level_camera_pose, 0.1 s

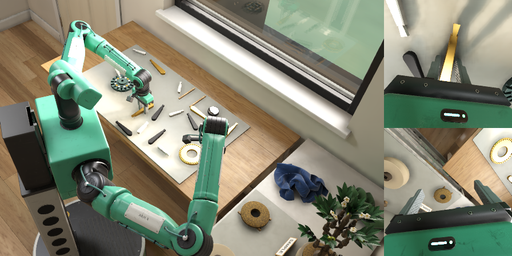R 139 1207 878, 1 100 1, -17 -1 99, 110. L -153 1515 1434, 1 100 1, -69 0 72, 31. Base. Camera 2317, 5 75 66, 100 -6 0
R535802470501600501483499599110 L462879608501600501431500572031 B500500500

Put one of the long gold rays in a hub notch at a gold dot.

L461879609501600501431500572031
